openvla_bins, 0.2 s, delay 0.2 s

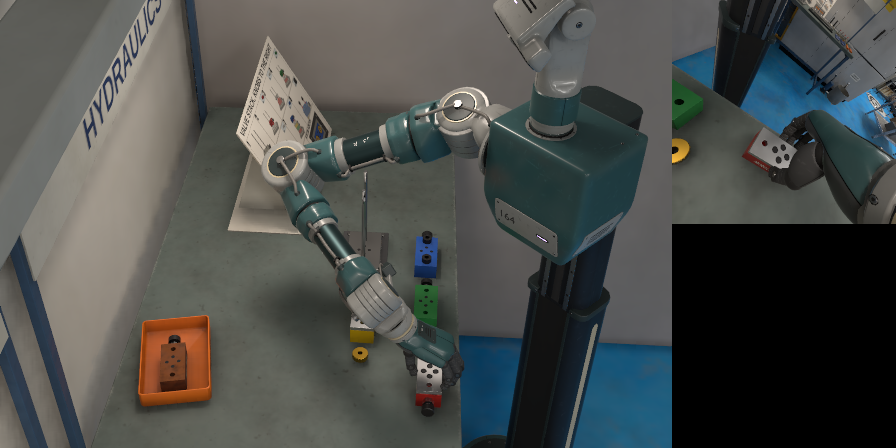R 173 268 1697, 1 74 67, 100 4 -6, 41, tips 15 18 125, 20 74 125, 5 74 125, -12 74 122, -28 70 109. Base. Camera 1334, -1 -77 -64

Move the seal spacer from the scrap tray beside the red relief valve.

128 128 128 128 128 128 113 128 121 129 128 132 128 128 131 128 128 130 128 128 129 128 128 128 128
